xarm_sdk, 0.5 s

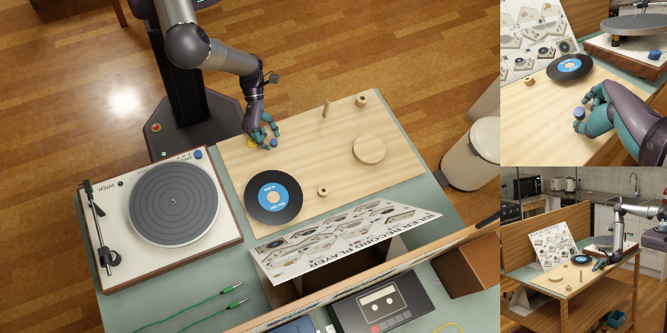R 490 186 29, 53 43 -73, 63 -78 0, 24, tips 15 20 124, 15 74 125, 6 43 74, -10 40 66, -22 39 60. Base. Camera 1055 -77 1161, -40 13 -91, 33 94 0
arm.set_servo_cartesian([489.5, 185.5, 28.8, -179.8, -42.8, 38.7])
arm.set_gripper_position(211)
arm.move_thumb(15.0, 20.0, 124.2)
arm.move_index(15.3, 74.3, 125.4)
arm.move_middle(5.9, 43.3, 74.2)
arm.move_ring(-9.7, 40.1, 66.1)
arm.move_little(-21.5, 38.8, 59.8)
base.move(0.0, 0.0, 0.0)

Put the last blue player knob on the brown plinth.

arm.set_servo_cartesian([491.9, 188.0, 24.1, -179.8, -42.8, 38.7])
arm.set_gripper_position(165)
arm.move_thumb(15.0, 25.0, 124.2)
arm.move_index(15.3, 69.3, 125.4)
arm.move_middle(5.8, 43.6, 73.8)
arm.move_ring(-9.7, 40.2, 65.6)
arm.move_little(-21.4, 38.8, 59.8)
base.move(0.1, 0.0, 0.0)
